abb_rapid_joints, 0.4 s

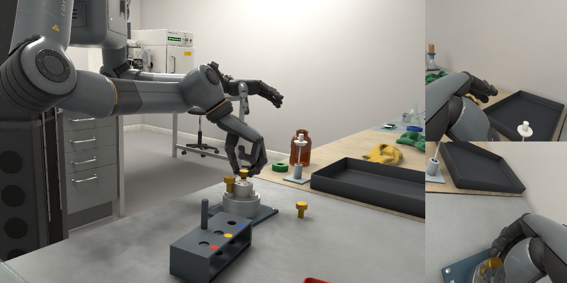R joints 1 42 -48 119 -7 -70 68, 450 -159 96, 0 -1 -100, 99 -12 0, 15, tips 18 32 123, 25 62 123, 6 65 124, -13 41 61. L joints -12 34 -24 117 -1 -21 75, 541 152 216, 43 -64 -64, -90 -29 -33, 96, tips 17 13 122, 29 -106 123, 6 -107 125, -18 -107 121. Torso joints 772. Base. Camera 341 -971 337, 4 98 -21, 100 -3 4
T_ROB_R: MoveAbsJ [0.6,41.8,-47.7,119.0,-6.8,-70.3,67.6], vmax, fine, tool0;
T_ROB_R: g_MoveTo 14.7;
T_ROB_R: Set_thumb [18.0,32.2,123.0];
T_ROB_R: Set_index [24.9,62.4,123.4];
T_ROB_R: Set_middle [5.6,64.5,124.1];
T_ROB_R: Set_ring [-13.2,40.5,61.3];
T_ROB_L: MoveAbsJ [-11.5,33.8,-24.4,117.2,-1.3,-21.3,75.3], vmax, fine, tool0;
T_ROB_L: g_MoveTo 96.0;
T_ROB_L: Set_thumb [16.8,12.6,122.0];
T_ROB_L: Set_index [29.1,-106.0,123.5];
T_ROB_L: Set_middle [5.6,-106.9,124.6];
T_ROB_L: Set_ring [-18.0,-107.0,121.0];
Set_torso [771.9];
Set_base [0.0,0.0,0.0];

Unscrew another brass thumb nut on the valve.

T_ROB_R: MoveAbsJ [15.9,65.7,-57.6,120.7,32.4,-36.5,24.1], vmax, fine, tool0;
T_ROB_R: g_MoveTo 0.8;
T_ROB_R: Set_thumb [17.2,46.9,118.5];
T_ROB_R: Set_index [24.9,58.0,122.6];
T_ROB_R: Set_middle [5.6,56.2,121.2];
T_ROB_R: Set_ring [-13.3,41.0,57.8];
T_ROB_L: MoveAbsJ [-11.4,33.9,-24.4,117.0,-1.1,-21.2,75.3], vmax, fine, tool0;
